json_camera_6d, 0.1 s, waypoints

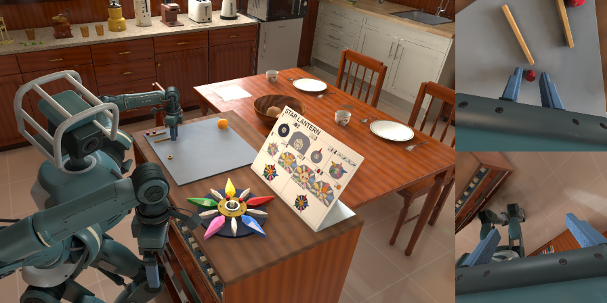R -149 233 788, -3 83 55, -1 55 -84, 110. L -250 -73 1702, -3 83 55, 16 -54 83, 30. Base. Camera 911, 2 -83 -55
{"right": {"position": [-0.149, 0.233, 0.788], "rotation": [1.000, 0.029, 0.003, -0.014, 0.550, -0.835], "gripper": 0.110}, "left": {"position": [-0.250, -0.073, 1.702], "rotation": [-0.986, -0.117, 0.119, 0.163, -0.539, 0.827], "gripper": 0.030}, "base": [0.000, 0.000, 0.000]}

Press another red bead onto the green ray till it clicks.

{"right": {"position": [-0.149, 0.233, 0.788], "rotation": [1.000, 0.029, 0.003, -0.014, 0.550, -0.835], "gripper": 0.110}, "left": {"position": [-0.250, -0.070, 1.704], "rotation": [-0.986, -0.115, 0.123, 0.166, -0.532, 0.830], "gripper": 0.031}, "base": [-0.001, 0.000, 0.000]}
